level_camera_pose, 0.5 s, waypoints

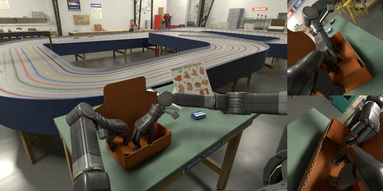R 6 516 617, -4 100 -1, -88 -4 -47, 36, tips 15 21 125, 24 72 126, 6 72 125, -10 40 66, -22 39 60. L -84 469 554, 13 98 11, -76 17 -62, 43, tips 15 -5 124, 23 -63 126, 6 -64 125, -10 -41 65, -21 -40 58. Base. Camera 534, 0 42 91, 100 -1 0
R502629404496600499412496453036t500500500i500500500m500500500r500500500l500500500 L479617389513598511424517438043t500500500i500500500m500500500r500500500l500500500 B500500500

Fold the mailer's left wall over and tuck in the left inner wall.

R502632404495600498412495453033t499503500m501500501r500500501 L479619388508599506423510437013t502475498i499506498m500507498r500500498l500500499
